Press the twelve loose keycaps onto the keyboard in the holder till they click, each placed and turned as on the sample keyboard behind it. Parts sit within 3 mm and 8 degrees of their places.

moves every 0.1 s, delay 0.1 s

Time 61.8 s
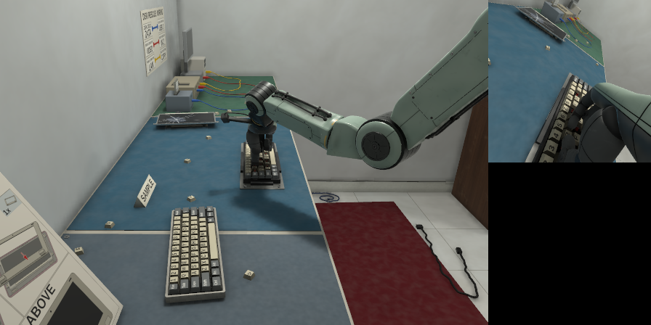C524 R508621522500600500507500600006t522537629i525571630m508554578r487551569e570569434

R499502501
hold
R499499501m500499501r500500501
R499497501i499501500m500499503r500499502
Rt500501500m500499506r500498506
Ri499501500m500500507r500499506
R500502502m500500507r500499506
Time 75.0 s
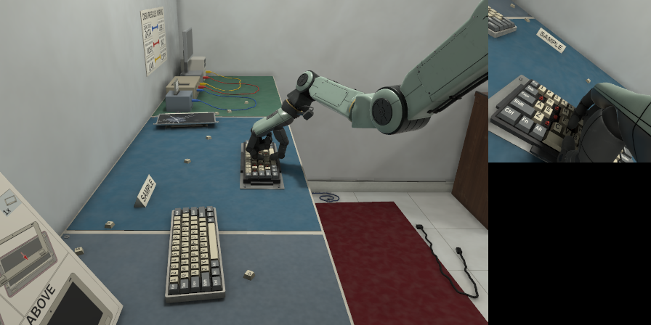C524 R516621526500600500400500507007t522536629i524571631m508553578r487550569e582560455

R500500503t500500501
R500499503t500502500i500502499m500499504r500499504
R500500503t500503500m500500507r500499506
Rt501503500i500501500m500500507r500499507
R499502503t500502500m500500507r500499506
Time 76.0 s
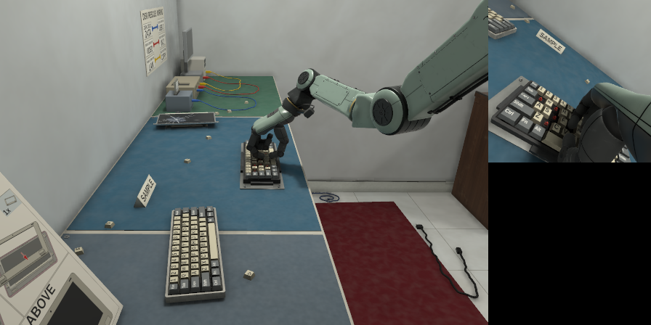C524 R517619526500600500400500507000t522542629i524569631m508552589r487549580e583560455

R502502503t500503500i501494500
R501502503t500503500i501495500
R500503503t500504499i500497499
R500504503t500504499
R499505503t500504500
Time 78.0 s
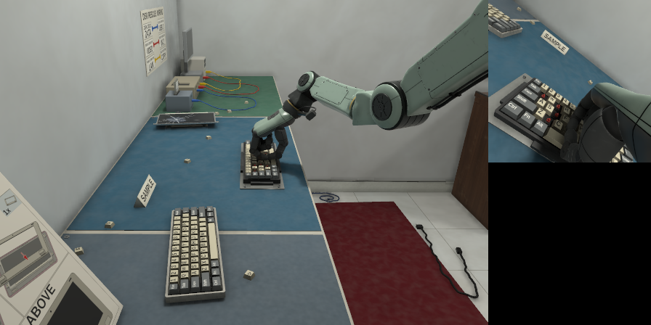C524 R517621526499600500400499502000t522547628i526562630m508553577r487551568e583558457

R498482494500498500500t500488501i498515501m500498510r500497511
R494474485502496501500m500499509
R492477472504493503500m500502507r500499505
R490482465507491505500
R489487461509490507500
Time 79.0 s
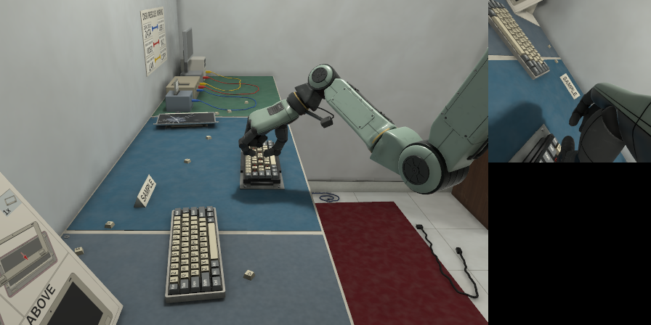C524 R508603489474593527407482469010t522536629i524577631m508553590r487548580e593581421

R492497445504486504500
R492499446501486501500
R493500446500486499500
R495500446500486499500
R497501446499485499500
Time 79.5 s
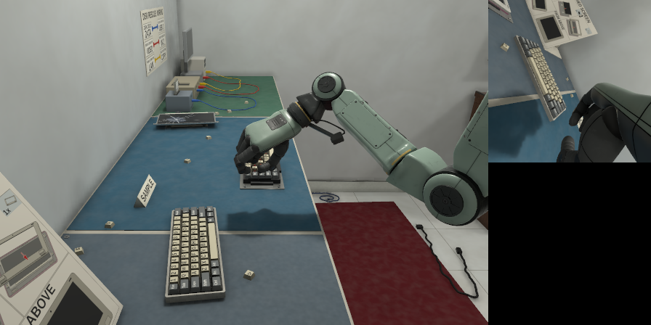C524 R504601461466591524417483448010t522536629i524577631m508553590r487548580e597585410

R499502445499485498500
R500503445498485498500
R502504446497485498500
R503505446496484498500
R505506447497484498500
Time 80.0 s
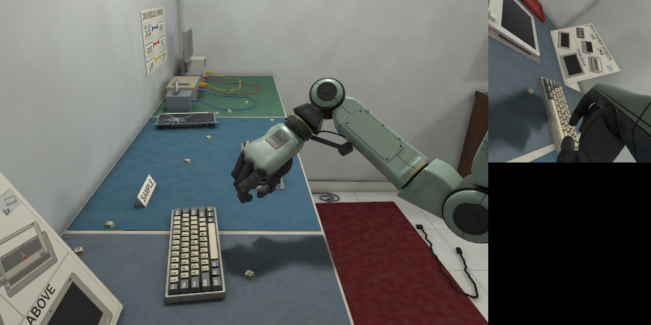C524 R505603425464593511436484425010t522536629i524577631m508553590r487548580e602586399

R506508449498485497500
R507511453499486497500
R507513459501488499500
R506514473501492500500
R504513486500495500500
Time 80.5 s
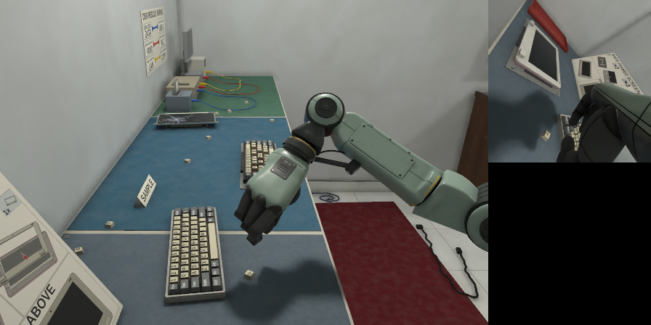C524 R508608401465594505454488412010t522535629i524577631m508553590r487548580e608587393

R502509495
hold
hold
R500501501
R499502501500500499500
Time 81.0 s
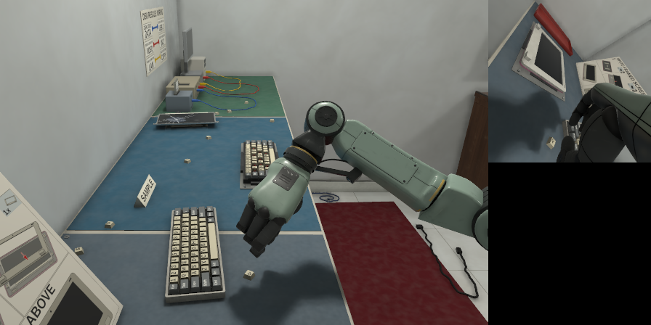C524 R508610400465594504456487411010t522535629i524577631m508553590r487548580e609587393

R494508502499500494500
R489514504498501489500
R486517503497502485500
R486518502497502483500
R489519501498502484500
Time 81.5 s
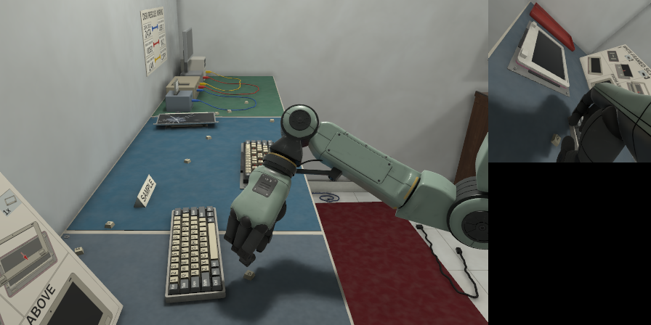C524 R503617400487599501452495413010t522535629i524577631m508553590r487548580e596586399

R493520501498501487500
R497519501499501492500
R500516501
R501511501
R501507502
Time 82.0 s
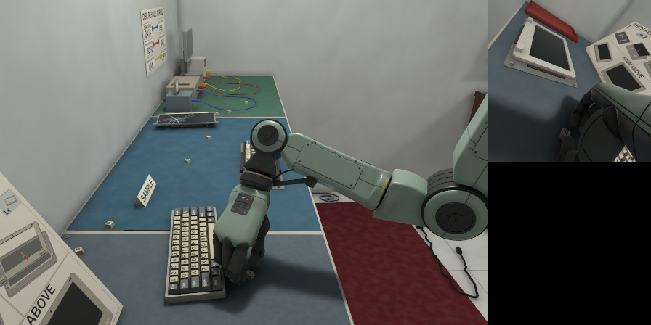C524 R502626400500600500450500413010t522535629i524577631m508553590r487548580e590585401

hold
hold
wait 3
R501500501
hold
hold
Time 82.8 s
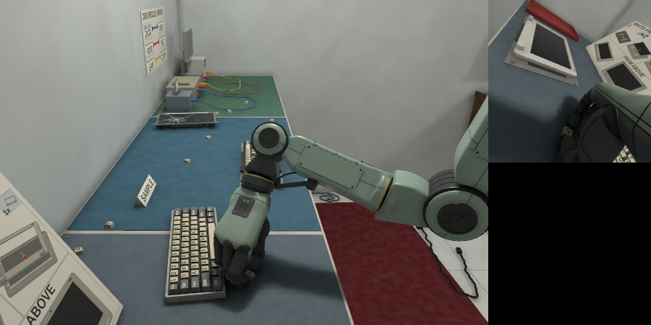C524 R502626400500600500450500414010t522535629i524577631m508553590r487548580e591585400

hold
Rt500504500i500496500
R500502501t500505500i500495500
Ri500495500
Ri501495500
Ri501495500
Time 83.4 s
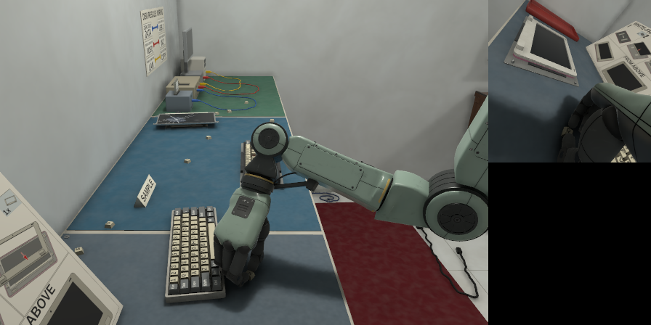C524 R502627400500600500450500414002t522540629i524571631m508553590r487548580e591585400

Rt500502500i501495500
Rt500500499i500499499
Rt500502498i500498498m500500498r500500498
Rt501504497i501496497m500499496r500500496
hold
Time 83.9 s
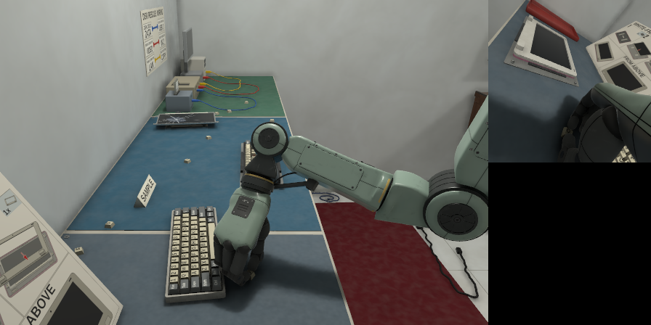C524 R502627400500600500450500414002t522540628i525569631m508552588r487548578e591585400

R501499501t501506498i501495498m500500496r500500496
R501496501m500500496r500500497
R500490502m500500496r500500497
R500483502m500500496r500501497
R501484501
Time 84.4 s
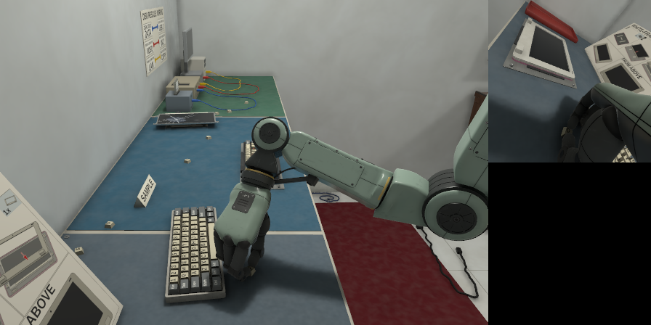C524 R502622400500600500450500414001t523540629i525569631m508552581r487549572e590585401

Rm500500496r500501497
hold
R500501502m500501497r500501497
hold
hold
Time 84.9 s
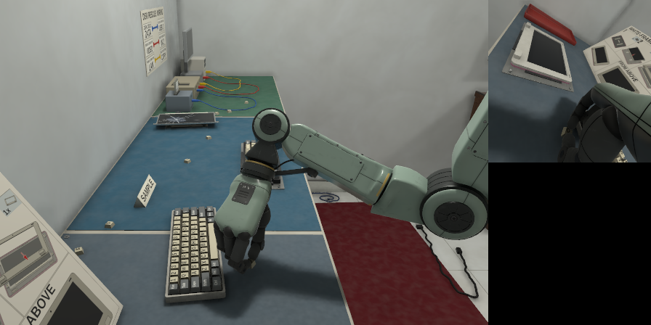C524 R502620400500600500450500414002t523540629i525569631m508553576r487550568e590584401

R500491504m500501499r500501499
R499480510500502501500
R498474525500508506500
R498472540501512511500
R499477549504515517500
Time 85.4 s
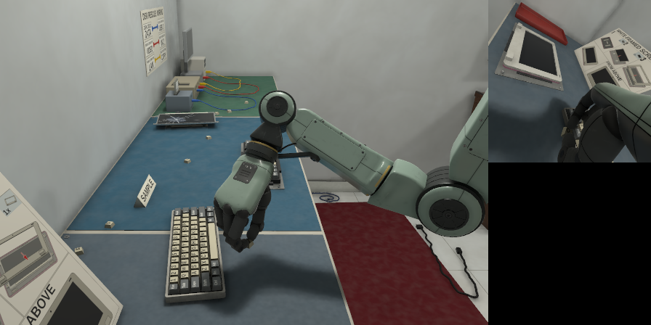C524 R501610407493600501443497418002t523540629i525569631m508554576r487551567e589584403

R499484553506516521500
R500490554506516520500
R500494556505517516500
R500497557503517510500
R501500558501516504500
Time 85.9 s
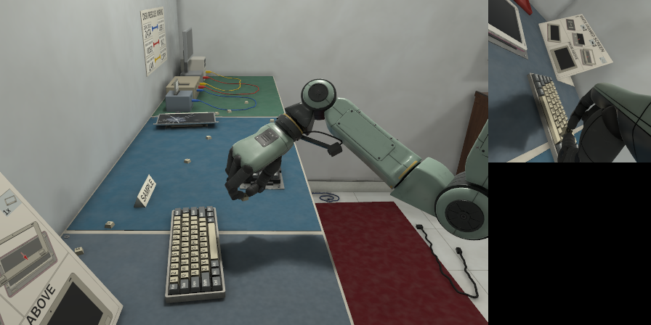C524 R499601440463592516423480440002t523540629i525569631m508554575r487551567e599586403

R502501558500516502500
R503502558499516502500
R504504557499516501500
R505505558497516498500
R506507558493516493500
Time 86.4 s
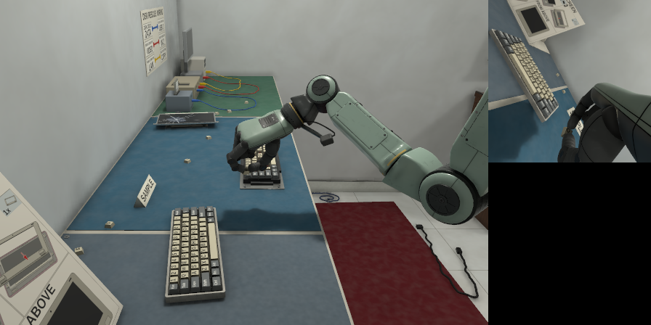C524 R500602472468592523409476466002t523540629i525569631m508554575r487551567e595583414

R506509558488516488500
R506511556485515485500
R507513553485513485500
R508517548488512488500
R508521543492511492500
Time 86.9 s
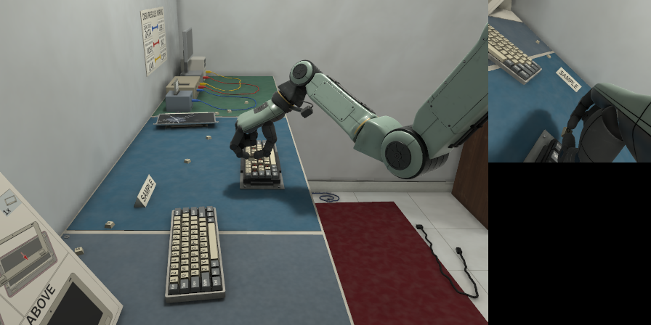C524 R505607498493600505400494493002t523540629i525569631m508554575r487551567e584574434

R506521529496508495500
R503518515500505498500
R501513506
hold
R500503503500500500500
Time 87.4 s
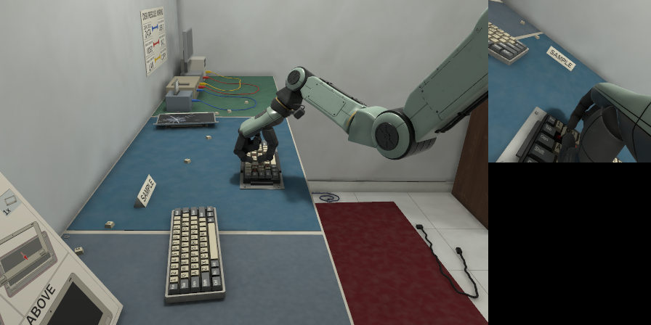C524 R507615508500600500400500504002t523540629i525569631m508554575r487551567e581568443

hold
R498503502
R498506500t500504498
R499512499500499500500
R499514500t500503499i500496498m500500501r500500501
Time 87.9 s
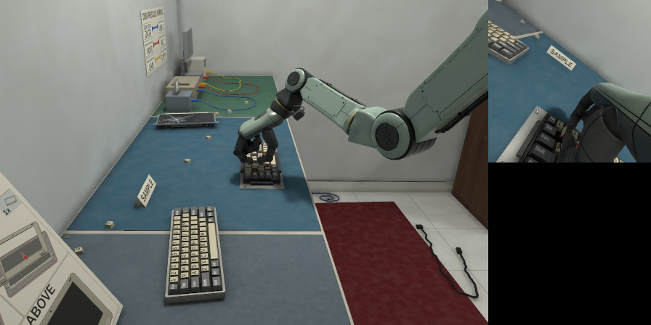C524 R507616508500600499400500504003t522540629i525569631m508554575r487551567e581568443

R499512502500499500500m500500502
R499509503r500500502
R499507503m500499502r500499502
Rt501504498
R500503502
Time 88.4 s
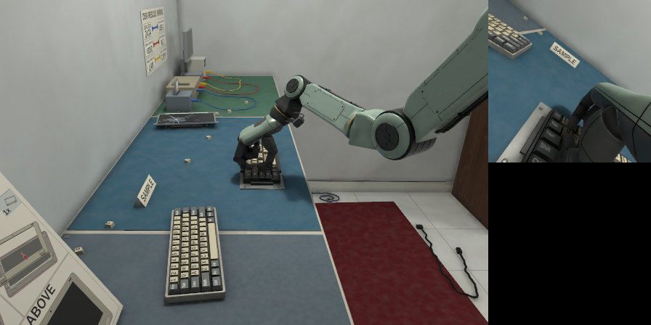C524 R507621508500600499400500503002t522539629i524569631m508553578r487551569e581568443

Rm500500501r500500501
hold
Rt500503499i500497499
Rt500501499i500499499
Rt500499500i500501500m500500499r500500499
R500503502
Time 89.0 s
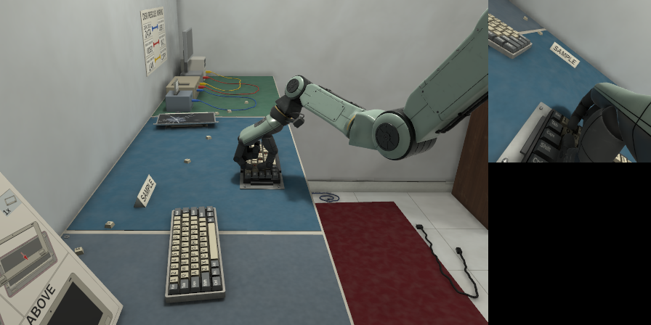C524 R507621508500600500400500503003t523539629i524569630m508553579r487551570e581568442

Rt500499500i500501500
Rt500498500i500502500
Rt500498500
Rt500498500
R500502502t500498501i499502501
R500500502
R500498502
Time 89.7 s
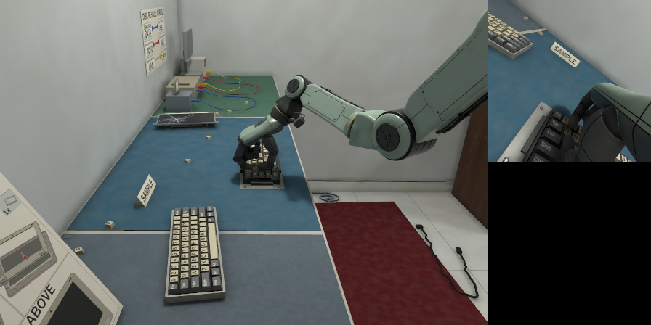C524 R507621508500600499400500503007t523536629i524572631m508553578r487551569e581569442

Rt500501500i500501500m500499504r500499503
R499501502t500503500m500500507r500499506
Rt500503499m500500507r500499507
Rm500500506r500499506
Ri500499500m500500505r500499505
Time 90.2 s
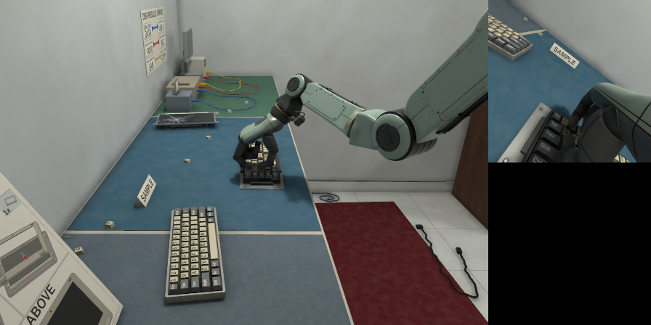C524 R507620508500600500400500503005t523539629i524573631m508553585r487549576e581569442

R500502503t500503500i501495500
R501502503t500504500r500500501
R502502503t500504500i501495500
R502502503t499504500i500495500
R501502503i500495500
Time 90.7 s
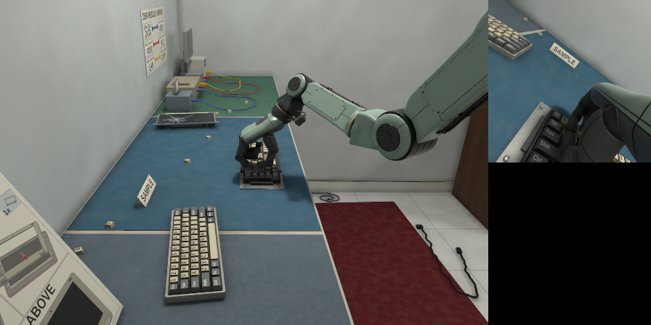C524 R508620508500600500400500503000t522544629i525566631m508553589r487548580e582569442

Rt500504500i500496500
R500503502t500504500
R500504502t500504500
R499506502t500501499i500498499
R499508502t501502498i501497498m500500497r500500497
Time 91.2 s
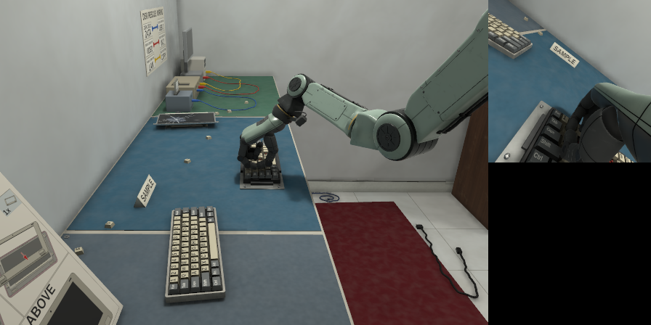C524 R509620508500600499400500503000t522548629i525563632m508553589r487548580e582569442

R499508502500499500500m500499496r500500496
R500508502500498500500m500500496
R500509502m500500497r500501497
Ri500498500m500500497
R501512501t500503499i500497500r500501498
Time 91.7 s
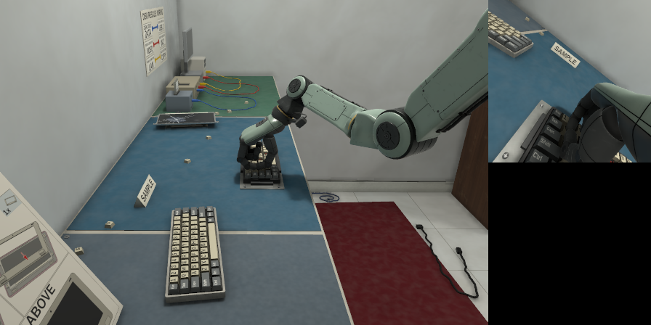C524 R508621508499600500400499501000t522547628i526562629m508552584r487549574e582568443

R501516501t500505498i500495499m500500497r500501497
R501516501m500500496r500501497
Rr500501497
Rm500500497r500501497
Rm500501497r500501497
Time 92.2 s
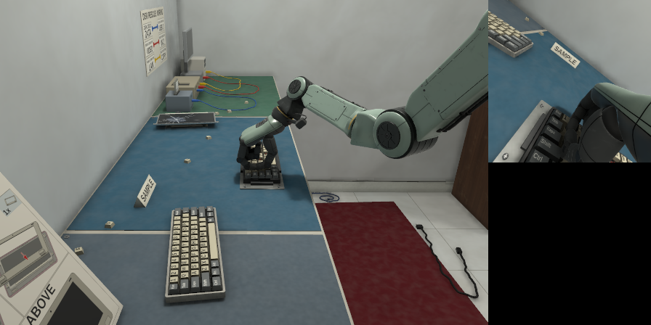C524 R508621508498600500400498501000t522548627i526561629m508552579r487551570e581568443

hold
R502507501t501502499i500499500m500500501r500499500
R502496501t500495501i499507502m500501504r500498505
R500482501t500489502i498514501m500497507r500499506
R497468500t500489501i498514501m499499509r500499507
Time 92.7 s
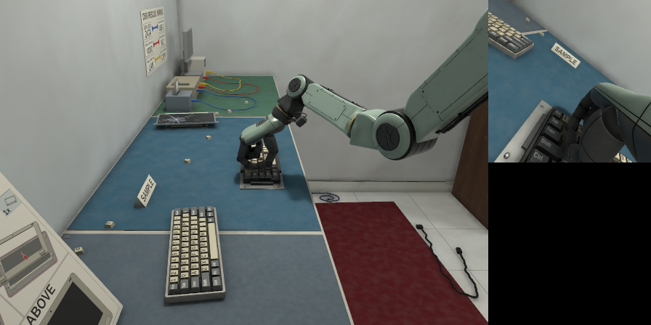C524 R508619508499600499400499501000t522545628i525566630m509553580r487550571e582569443

R490461495502500501500r500499506
R481457491504501503500m500501505r500499505
R473460485507502508500
R467467479511503513500
R463475473514503517500
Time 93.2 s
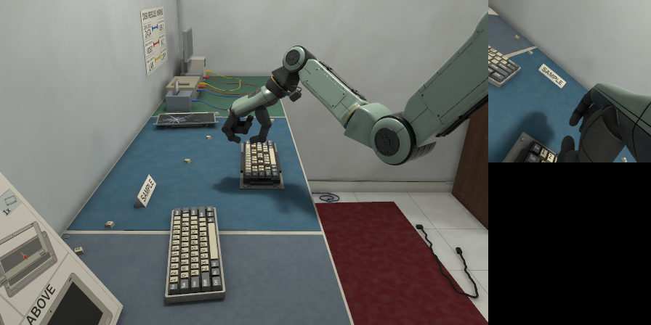C524 R496595501488599512401487504010t522536629i523578631m508552589r487549579e580572436

R460479470514502521500
R459484469510502519500
R458489470504503513500
R456492471499502509500
R455494470497502506500
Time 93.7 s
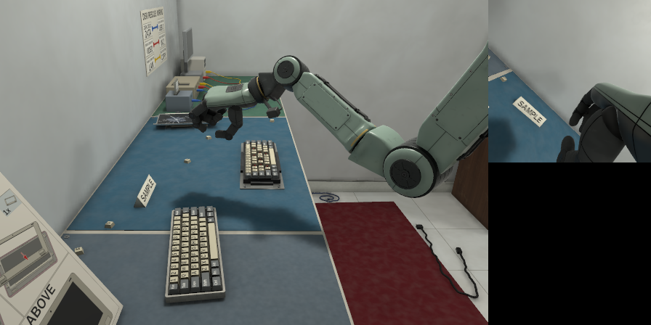C524 R472585484462589526409460505010t522536629i523578631m508552589r487549580e580578421

R456496469496502505500
R458497467495502504500
R459498466494502503500
R458499466493501501500
R458501465492501498500
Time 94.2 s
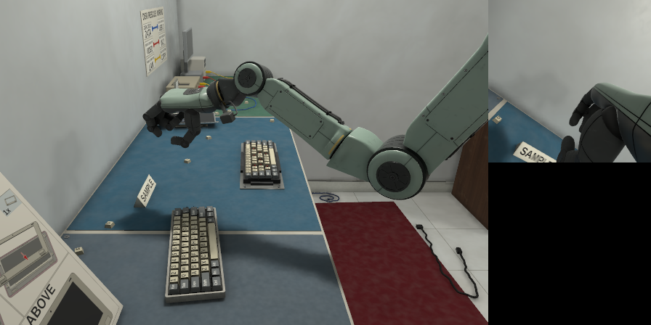C524 R451583466459589519411456513010t522536629i523578631m508552589r487549580e572576418

R459501466492502496500
R463502468493502496500
R467503469495502496500
R475503475
R484502485499501499500
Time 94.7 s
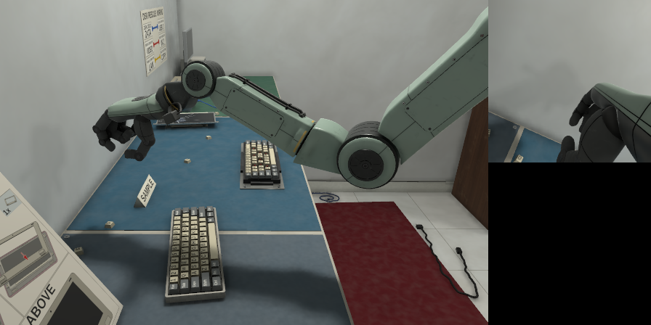C524 R429583445467594510409465521010t522536629i523578631m508552589r487549580e554567414

R493502494
R498501499
R500501500
hold
hold
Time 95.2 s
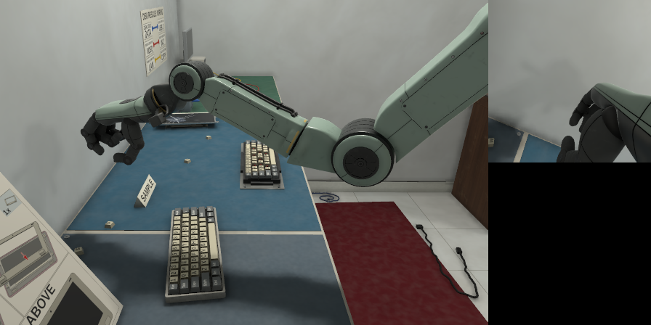C524 R427584443467594509409466522010t522536629i523578631m508552589r487549580e553566413

R501504501
R501510502e501512490
R500518502e500520490
R500524502e501524490
R500526501e502524490
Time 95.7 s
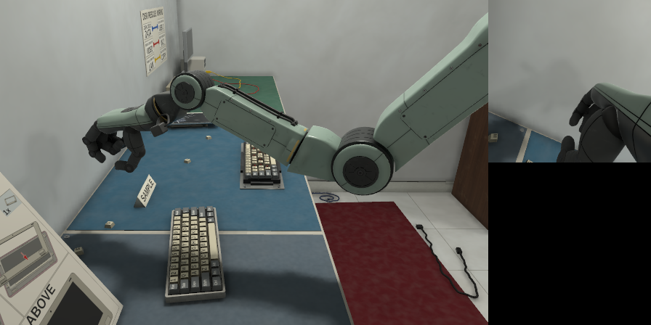C524 R427589443467594509409466522010t522536629i523578631m508552589r487549580e553570413

R500523501e501523490
R500521501e500523491
R501521501e500523491
R501522501e501523491
R500520502e500522491
